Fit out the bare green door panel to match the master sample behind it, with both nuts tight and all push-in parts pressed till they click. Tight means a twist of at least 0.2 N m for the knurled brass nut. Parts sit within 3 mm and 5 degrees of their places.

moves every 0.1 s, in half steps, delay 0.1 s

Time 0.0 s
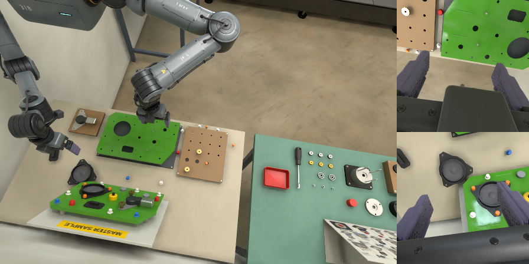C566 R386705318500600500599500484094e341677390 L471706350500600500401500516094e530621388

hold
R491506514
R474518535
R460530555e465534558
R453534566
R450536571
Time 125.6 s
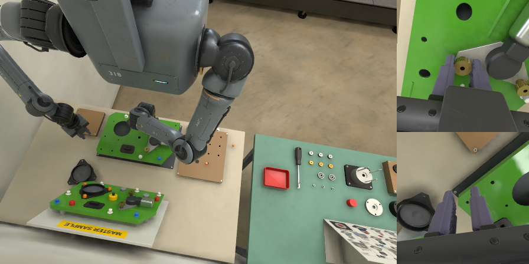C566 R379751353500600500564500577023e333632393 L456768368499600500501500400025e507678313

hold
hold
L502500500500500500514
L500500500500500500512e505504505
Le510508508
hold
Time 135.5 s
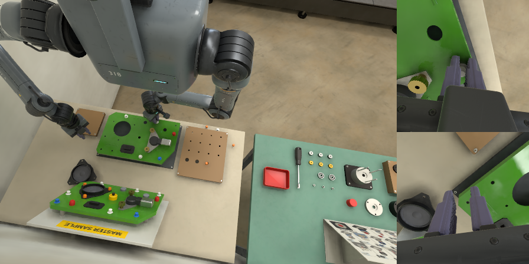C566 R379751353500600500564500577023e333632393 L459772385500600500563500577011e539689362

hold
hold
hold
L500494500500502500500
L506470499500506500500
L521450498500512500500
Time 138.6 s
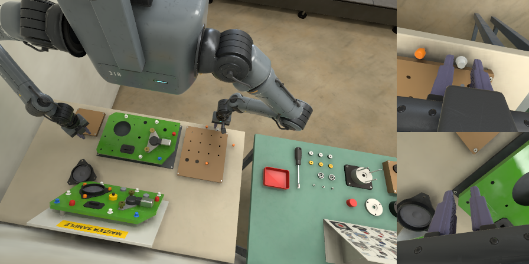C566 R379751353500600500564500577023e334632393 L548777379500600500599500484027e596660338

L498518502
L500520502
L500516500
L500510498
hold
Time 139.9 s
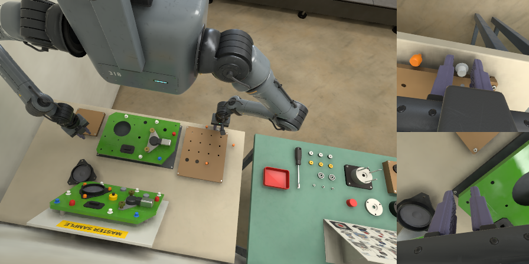C566 R379751353500600500564500577023e334632393 L548782379500600500599500484023e594663339

hold
L498494500
L494472499500494500500
L488448499500486500500
L467444499500476500500
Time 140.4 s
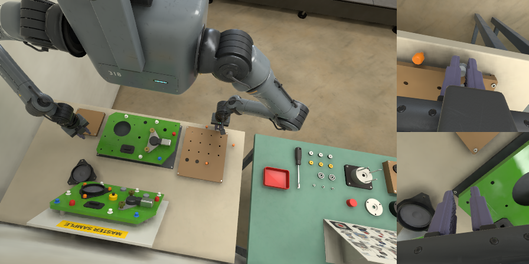C566 R379751353500600500564500577023e334632393 L547779380500600501599500486011e595661339

L443452500500468500500
L426464501500464500500
L424472502500464500500
L422478502498466500500
L420480501500466500500
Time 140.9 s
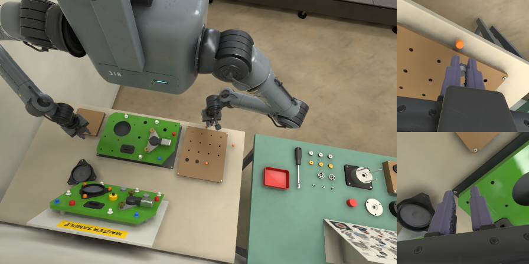C566 R379751353500600500564500577023e334632393 L532767379500600501599500515011e594663341

L420482501500464500500e456542515
L420482499500464500500
L420482499500466500500
L420482501500466500500
L420482501500466500500
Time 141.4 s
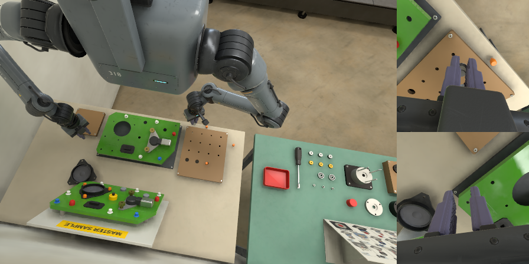C566 R379751353500600500564500577023e334632393 L508761379500600501586500550011e579677348

L420486501500466498500
L422498500498464498500
L429510499498466500500
L455524501500478500500
L484532501500488500500
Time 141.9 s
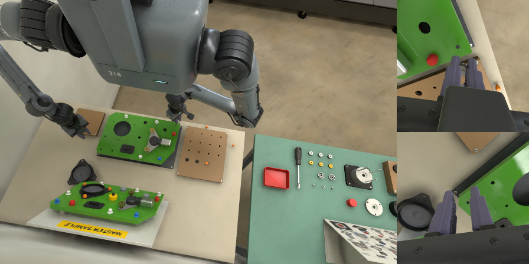C566 R379751353500600500564500577023e334632393 L487761379500600500566500575011e562685355

L498522500
hold
hold
hold
L500510500
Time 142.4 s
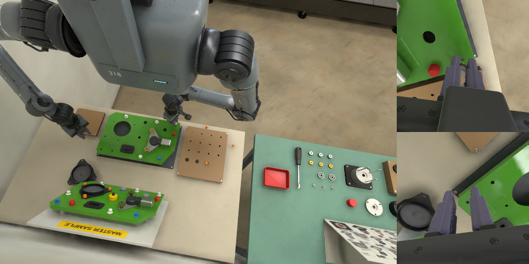C566 R379751353500600500564500577023e334632393 L486764380500600500563500577011e563684358

L500520500500500502500
L500520502
L502516502
L500514498
L500512500
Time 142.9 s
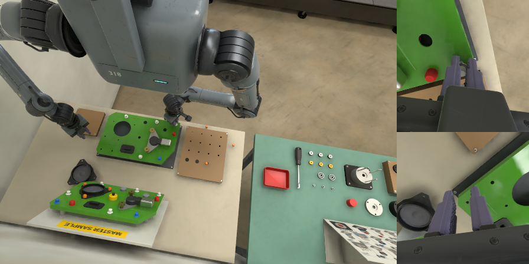C566 R379751353500600500564500577023e333632393 L486769380499600500563500577011e564683362

L500512500
L500514500
L500514500
L502512500
L502510500
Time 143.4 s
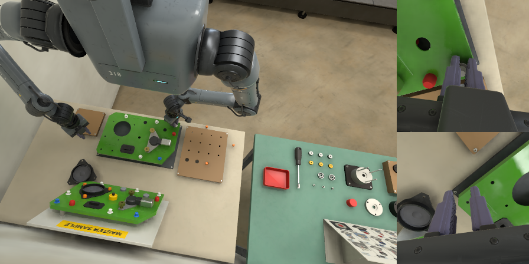C566 R379751353500600500564500577023e334632393 L486772380500600500563500577011e564683363

hold
hold
L502504500500500500514
L502500500502500500512
hold
L502500502500500500500
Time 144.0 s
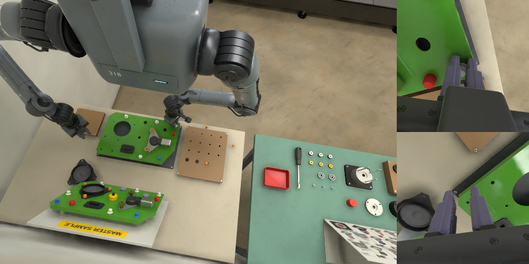C566 R379751353500600500564500577023e333632393 L486772380499600501563500577011e564683363

hold
L498498500
hold
L500496500
L500480500
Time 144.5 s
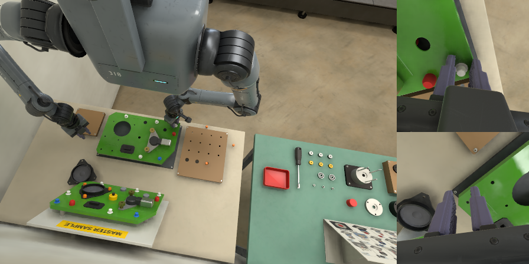C566 R379751353500600500564500577023e333632393 L486771380499600500563500577023e564683363

L498460500
L498446498
L500440500
L500450500
L500466500
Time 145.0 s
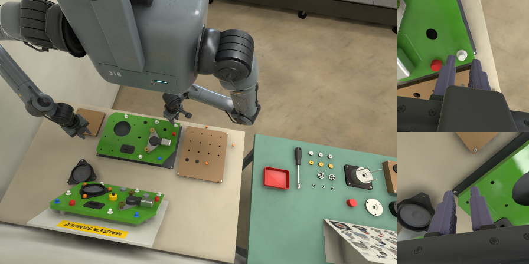C566 R379751353500600500564500577023e333632393 L486757380499600500563500577023e560686351

L500484500
hold
hold
L500500500
hold
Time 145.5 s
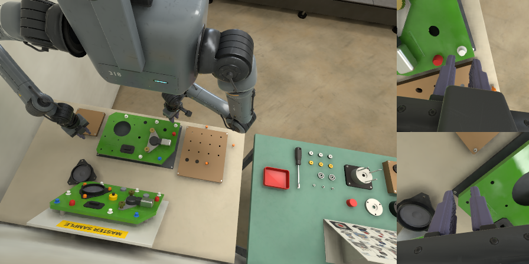C566 R379751353500600500564500577023e334632393 L486755380499600500563500577023e557687347

hold
B499500500
B493503500
B482507500
B469512501
B459517501
